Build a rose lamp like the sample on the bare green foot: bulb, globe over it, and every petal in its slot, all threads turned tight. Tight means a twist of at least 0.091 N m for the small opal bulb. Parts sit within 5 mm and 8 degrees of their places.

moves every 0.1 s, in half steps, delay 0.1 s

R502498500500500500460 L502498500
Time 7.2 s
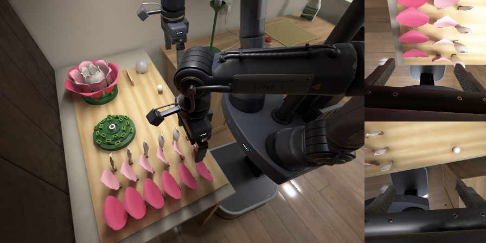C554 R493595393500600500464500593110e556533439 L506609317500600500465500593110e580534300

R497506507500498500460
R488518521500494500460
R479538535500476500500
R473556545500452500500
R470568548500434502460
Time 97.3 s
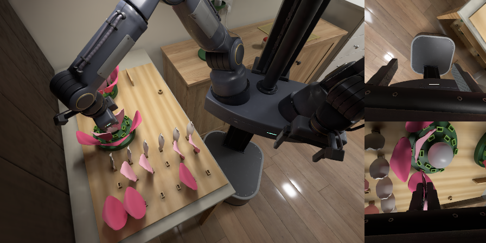C554 R442626347502593537440472575006e490531372 L585622316500600500408500539100e641514338

R503550503502494500500
R502530502
R502512502
hold
hold
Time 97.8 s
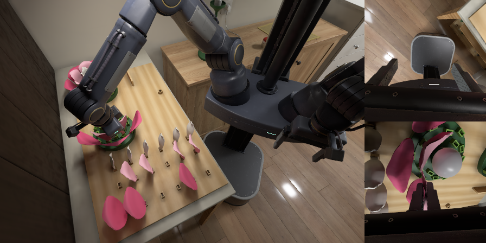C554 R443636347501592538436471571006e488535369 L585622315500600500408500539100e641514338

R502502500
R502506498
R502508498
R502508500
R502508502
R502508502
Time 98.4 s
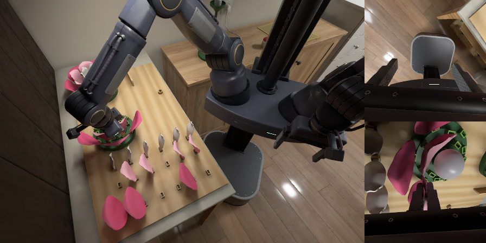C554 R442638347501592538436471571006e487536368 L585622315500600500408500539100e641514338

hold
hold
hold
R502504502
R502510502
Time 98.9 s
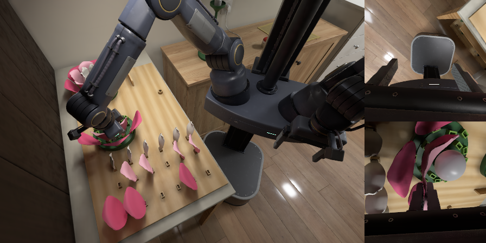C554 R442639347501592538436471571006e487536367 L585622315500600500408500539100e641514338

R502510502
R502508502500500500518
hold
hold
hold
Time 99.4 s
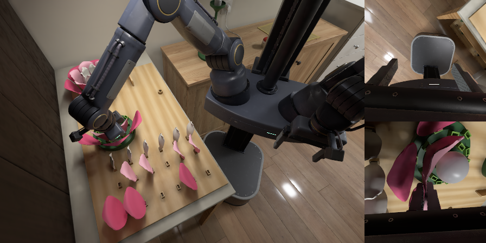C554 R442642347501592538436471571006e486538366 L585622315500600500408500539100e641514338

hold
hold
hold
hold
hold
hold
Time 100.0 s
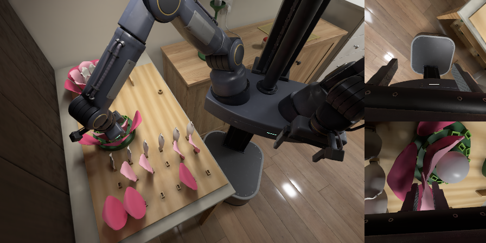C554 R443642347501592538436471571024e486537367 L585622315500600500408500539100e641514338

R502494500
R502478491
R504458481500500498500
R507448456494494491500
R512452432487484480500
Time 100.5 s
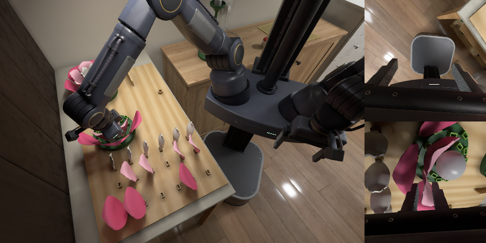C554 R443637345501592538436472571024e487536367 L585622315500600500408500539100e641514338

R516476416473470463500
R522502413461460451497
R521514411451454447500
R523514409444452451500
R523512409439452456500
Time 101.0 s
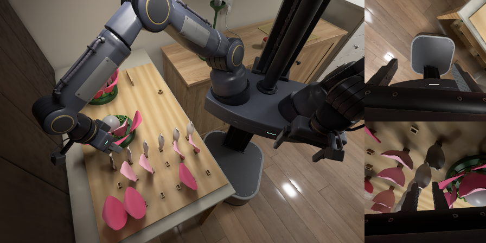C554 R447633321530595513414521546024e480544367 L585622315500600500408500539100e641514338

R523510409436456463500
R522514407436462469500
R521520411443468476500
R523528440464482485500
R525532474487494495500
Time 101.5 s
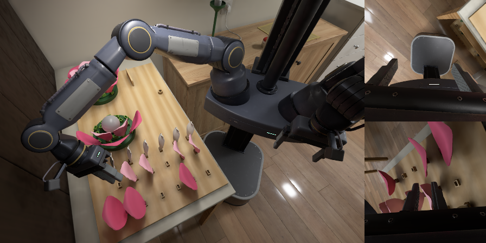C554 R452637299556581483417556496021e468563365 L585622316500600500408500539100e641514338

R519520494
hold
R502500500
hold
R504502501
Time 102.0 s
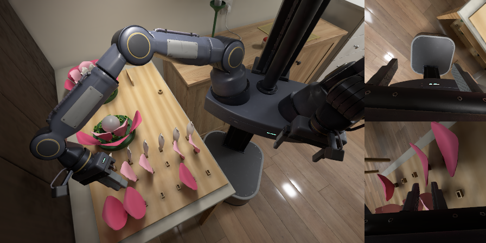C554 R455642295558579480419558491021e468567364 L585622316500600500408500539100e641514338

R509510502
R515522503
R520532500
R524534497
R523526495
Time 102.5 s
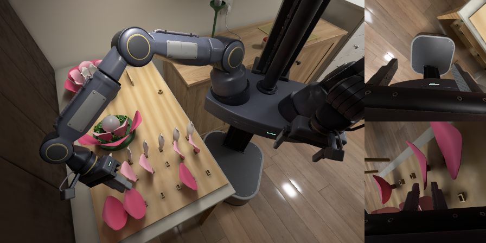C554 R458647295558579480419558491021e467567364 L585622315500600500408500539100e641514338

R518516496500500500497
R510508498
hold
hold
R502498502500500500497
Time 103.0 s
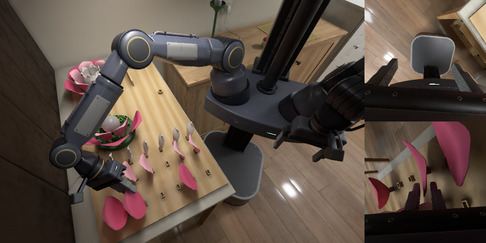C554 R461651294558579480419558491018e467568363 L585622315500600500408500539100e641514338

hold
R502498502498500500497
hold
R502496502500500502497
hold
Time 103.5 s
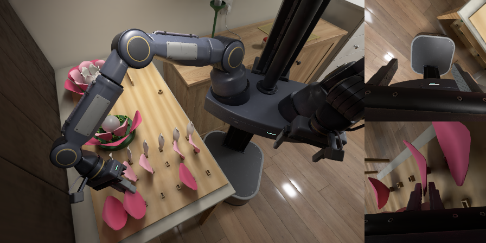C554 R461651294558579479419558491012e467568363 L585622315500600500408500539100e641514338

R502498502500500500497
hold
hold
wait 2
R500498500500500500507
R502496500
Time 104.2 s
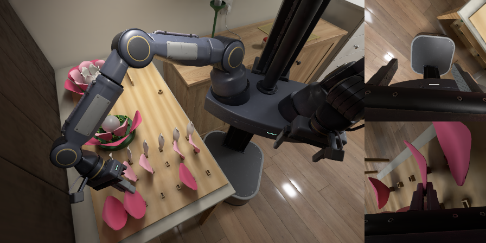C554 R461651294558579480419558491005e467568363 L585622315500600500408500539100e641514338

R502486500
R500474500
R500464502
R503456503
R499436506500502500500
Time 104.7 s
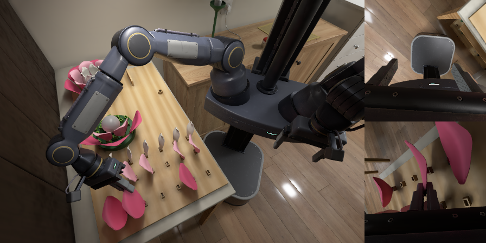C554 R461646294558579479419558491005e468566364 L585622315500600500408500539100e641514338

R493414514500504502500
R477400536500508502500
R462402560500512502500
R444420582500516502500
R437442594500518502500
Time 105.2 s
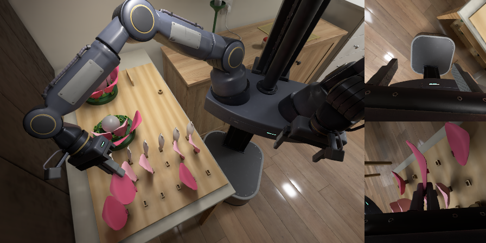C554 R456625301556580476417556496004e471552372 L585622315500600500408500539100e641514338

R432462599500518502500
R430474601500518502500
R427480606500518502500
R428482608500518502500
R427482606500520502500
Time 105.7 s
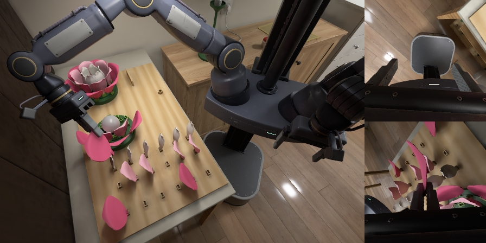C554 R439615325550581468417555509004e471545389 L585622315500600500408500539100e641514338

R425484607500520502500
R425488607498520502500
R429498604498518502500
R432518601498518500500
R437540594498518500500
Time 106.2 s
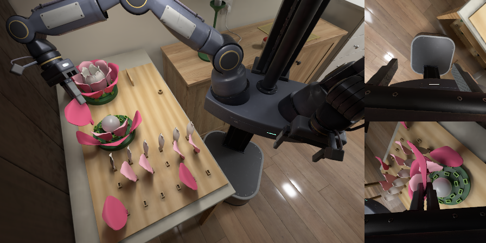C554 R417612356541581459419554524004e467550400 L585622316500600500408500539100e641514338

R460576560500514500500
R483600526500510500500
R499596504
R502572502
R504546501500500502500
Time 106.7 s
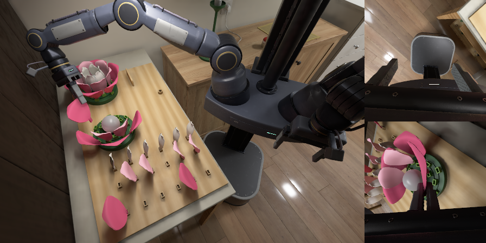C554 R407632369537580454423554533004e460563405 L585622315500600500408500539100e641514338

R502528502
R502510500
hold
hold
hold
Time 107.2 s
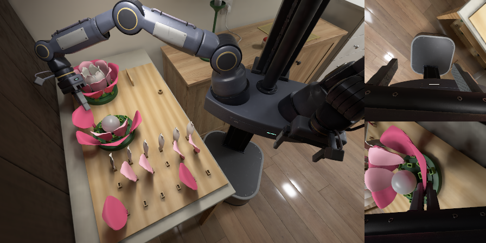C554 R407639369536581454422554533004e459566405 L585622316500600500408500539100e641514338

hold
R501502504498502500500
R501508504
R501510504
R502508502
R502508502
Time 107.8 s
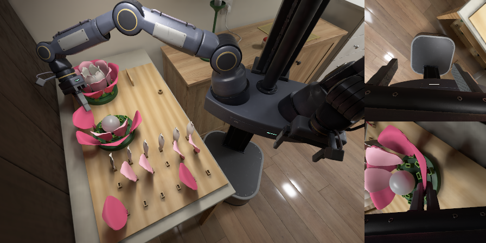C554 R406641369536580453423554533004e459567406 L585622316500600500408500539100e641514338

R502508502
R502504502
R502500502
hold
hold
R502504502
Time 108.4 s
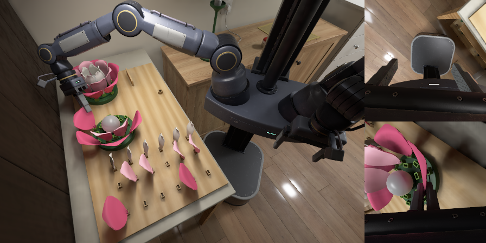C554 R406643370536581453423554533004e458568406 L585622316500600500408500539100e641514338

R502508502
R502510502
R502506502500500500518
hold
hold
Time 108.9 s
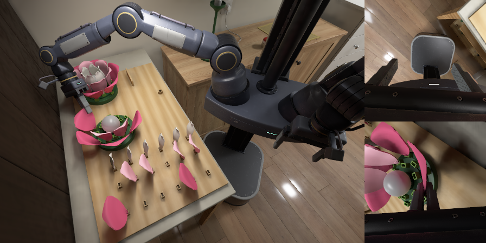C554 R406645370536580453423554533004e458569406 L585622316500600500408500539100e641514338

R504500499
hold
hold
R502496502
hold
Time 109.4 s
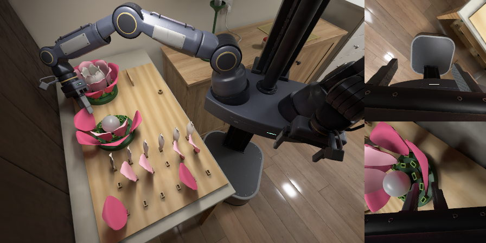C554 R406645370536580453423554533022e458569406 L585622315500600500408500539100e641514338

hold
hold
R500494502
R496480511
R488462521
R481432527
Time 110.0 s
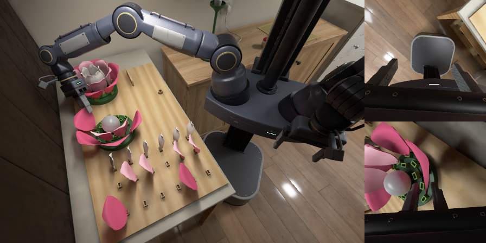C554 R406644370536580453423554533022e458569406 L585622315500600500408500539100e641514338

R482410520498498500500
R503412477498494500500
R529432428496490501500
R548466395494486501500
R553496388494484501500
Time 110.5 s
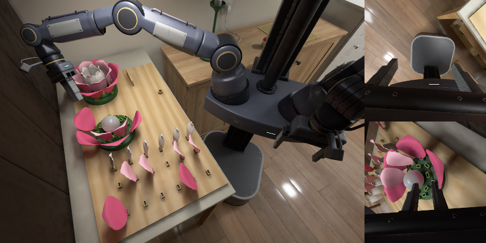C554 R405625367538580453421554529022e460564404 L585622316500600500408500539100e641514338

R556516383492482500500
R556522383492482500500
R557524385492482500500
R556524383492482502500
R555524386492484502500
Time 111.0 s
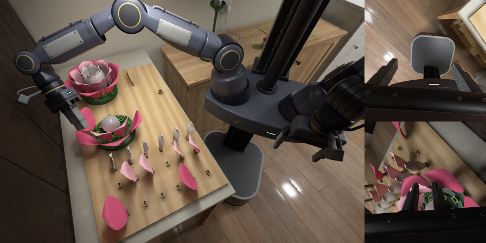C554 R419628336545577455418556512022e462560392 L585622315500600500408500539100e641514338

R556524383490484500500
R555522387490484500500
R555524387492484500500
R552526392494490501500
R547528406496494501500
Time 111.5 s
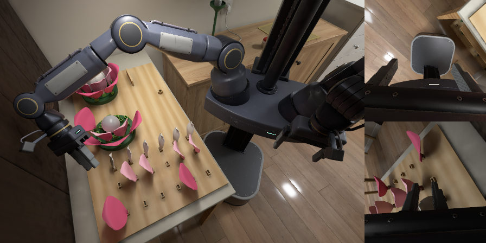C554 R434635304552573456417556495022e462567376 L585622316500600500408500539100e641514338

R538530438
R526530470
R514518491
hold
hold
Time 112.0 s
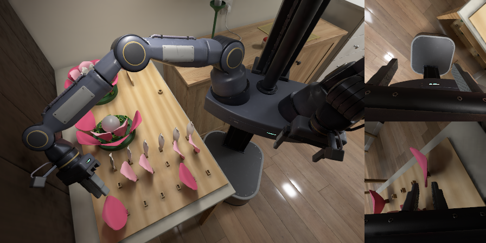C554 R442643290553573457417556492022e464573366 L585622316500600500408500539100e641514338

hold
R508508498
R517520494
R526530488
R527530484
R521524485
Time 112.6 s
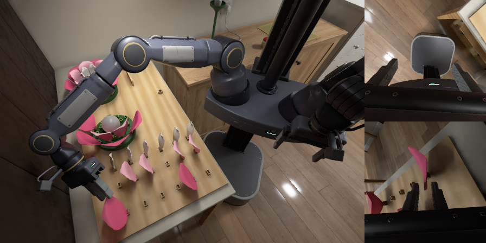C554 R444646289553573457417556492022e464574366 L585622315500600500408500539100e641514338

R516516490500500500497
R509508496
hold
R502498502500500500497
hold
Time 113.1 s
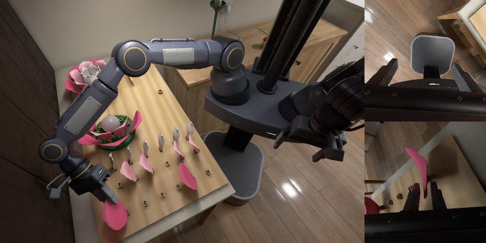C554 R448652286553573457417556492019e464576364 L585622315500600500408500539100e641514338

R502498502500500500497
hold
R502496502498500502497
hold
R502498502500500500497
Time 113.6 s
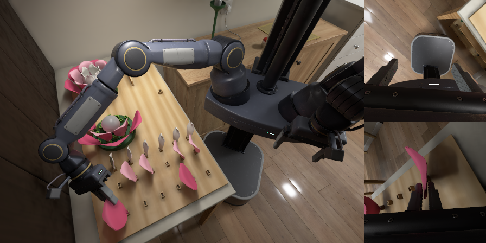C554 R448652286553573457417555492010e464576364 L585622315500600500408500539100e641514338

hold
R502498500500500500497
hold
hold
R502498502500500500507
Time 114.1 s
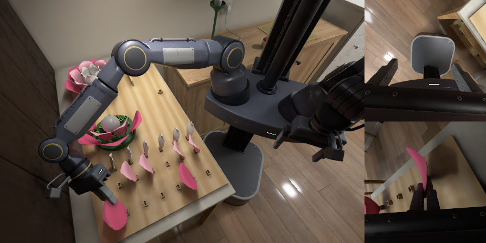C554 R448651286553573457417555491005e464576364 L585622316500600500408500539100e641514338

hold
hold
R502488502
R502474502
R502462502
R501458504
